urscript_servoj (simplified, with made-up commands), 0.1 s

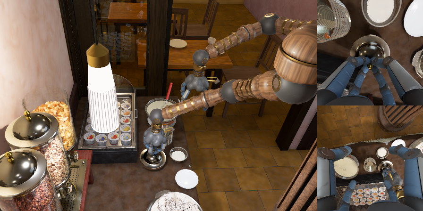R joints 20 77 -108 93 76 -73 -13, 632 23 386, -1 0 -100, -2 100 0, 149, tips 0 -85 179, 84 0 179, 0 84 179, -84 0 179. L joints -38 52 111 67 -58 -58 -17, 661 289 113, 3 2 -100, -88 -47 -4, 6, tips 0 12 178, 13 0 178, 0 -13 179, -13 0 179. Torso joints 713. Camera -150 1010 1372, 57 -52 -64, -65 -76 4
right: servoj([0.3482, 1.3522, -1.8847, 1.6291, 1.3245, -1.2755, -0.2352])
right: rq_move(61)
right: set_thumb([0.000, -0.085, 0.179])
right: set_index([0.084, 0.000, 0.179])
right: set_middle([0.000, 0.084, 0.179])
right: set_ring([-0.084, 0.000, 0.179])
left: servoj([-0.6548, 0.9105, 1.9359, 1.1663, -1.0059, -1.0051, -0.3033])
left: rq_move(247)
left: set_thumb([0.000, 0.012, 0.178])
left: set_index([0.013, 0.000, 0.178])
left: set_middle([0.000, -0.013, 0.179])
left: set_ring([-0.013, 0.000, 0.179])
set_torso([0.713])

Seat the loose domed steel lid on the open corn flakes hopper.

right: set_thumb([0.000, -0.084, 0.179])
right: set_ring([-0.085, 0.000, 0.179])
left: servoj([-0.6645, 0.9197, 1.9326, 1.1896, -1.0086, -1.0237, -0.3076])
left: rq_move(255)
left: set_thumb([0.000, 0.002, 0.173])
left: set_index([-0.001, 0.000, 0.170])
left: set_middle([0.000, 0.002, 0.170])
left: set_ring([0.002, 0.000, 0.170])
